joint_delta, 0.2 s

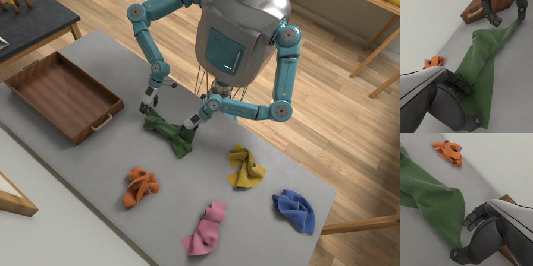R joints 71 38 -94 102 27 -65 82, 518 -147 836, 1 0 -100, 100 1 1, 50, tips 15 14 124, 21 79 125, 4 79 126. L joints 57 34 -80 104 24 -61 57, 486 87 824, 2 0 -100, -93 35 -2, 49, tips 15 -15 125, 21 -79 125, 4 -79 125. Torso joints 325. Base. Camera 949 357 1792, -44 -20 -87, -60 79 12

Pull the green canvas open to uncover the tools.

R494494499492494503503501t500500500i500501500m500500500 L500500500500500501499499t500500500i500500500m500501500 B500500500
